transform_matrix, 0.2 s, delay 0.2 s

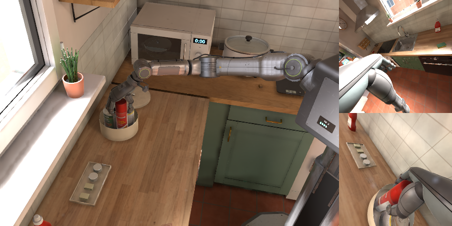R 630 -767 155, 0 -1 -100, 97 -26 0, 55, tips 18 18 148, 25 90 150, 4 91 150, -15 82 145, -33 105 130. L 442 404 599, 0 0 -100, -100 0 0, 114, tips 18 13 147, 25 -124 148, 5 -124 149, -15 -125 145, -33 -123 122. Camera 1155 352 1203, -45 -62 -65, -83 56 4
right matrix: 0.258 0.966 -0.003 0.630 0.966 -0.258 -0.005 -0.767 -0.006 -0.002 -1.000 0.155; gripper: 0.055; thumb: 0.018 0.018 0.148; index: 0.025 0.090 0.150; middle: 0.004 0.091 0.150; ring: -0.015 0.082 0.145; little: -0.033 0.105 0.130
left matrix: 0.000 -1.000 -0.002 0.442 -1.000 0.000 0.001 0.404 -0.001 0.002 -1.000 0.599; gripper: 0.114; thumb: 0.018 0.013 0.147; index: 0.025 -0.124 0.148; middle: 0.005 -0.124 0.149; ring: -0.015 -0.125 0.145; little: -0.033 -0.123 0.122

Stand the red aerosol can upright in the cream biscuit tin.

right matrix: 0.258 0.966 -0.003 0.631 0.966 -0.258 -0.005 -0.767 -0.006 -0.002 -1.000 0.195; gripper: 0.080; thumb: 0.018 0.005 0.148; index: 0.025 0.105 0.149; middle: 0.004 0.106 0.148; ring: -0.015 0.106 0.144; little: -0.033 0.121 0.124
left matrix: 0.000 -1.000 -0.001 0.442 -1.000 0.000 0.000 0.404 0.000 0.001 -1.000 0.599
